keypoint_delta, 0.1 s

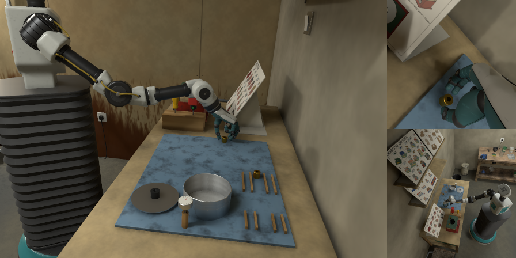R 143 470 1013, 0 100 0, 99 0 13, 30, tips 15 24 124, 24 70 125, 6 70 125, -10 41 66, -21 39 60. Base. Camera 505, 1 40 92, 100 -3 0

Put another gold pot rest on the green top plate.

R500506500495499499504499500t500500500i500500500m500500500r500500500l500500500 B500500500
